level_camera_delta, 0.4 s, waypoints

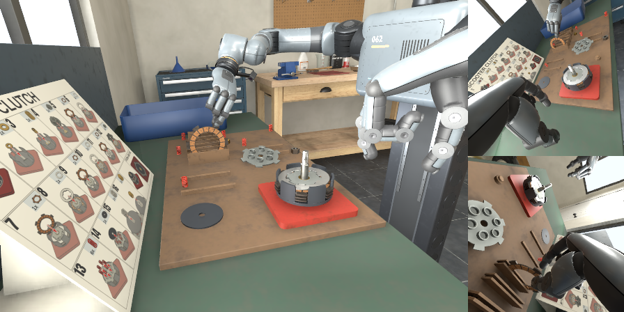R -63 179 697, -50 86 -11, 21 -1 -98, 5, tips 25 27 124, 25 62 124, 6 35 76, -12 33 68. L 181 124 281, 0 100 0, 82 0 -57, 28, tips 17 -16 123, 26 -77 125, 6 -44 75, -13 -40 67. Base. Camera 310, -2 38 92, 100 6 0

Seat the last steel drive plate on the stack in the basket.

R494510498500500501501t500500500i500500500m500500500r500500500 L500500500t500500500i500500500m500500501r500501500 B500500500
